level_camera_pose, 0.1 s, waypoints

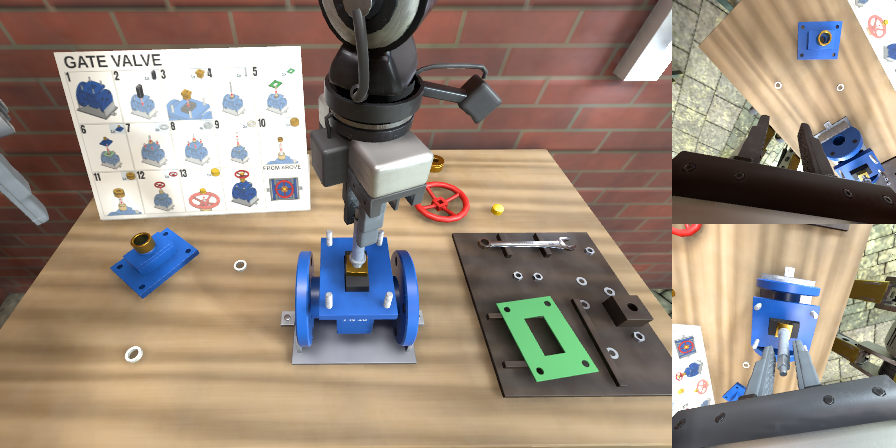R 26 254 224, -1 100 0, 37 0 -93, 23. L -284 202 181, 0 100 1, 77 0 64, 37. Base. Head 0 49. Camera 476, 0 75 66, 100 0 0
R506563306499600500537500407023 L429551295500600501577500564037 B500500500 E500500

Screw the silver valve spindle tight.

R506563306499600500587501450023 L429551296500600500577500564037 E498500
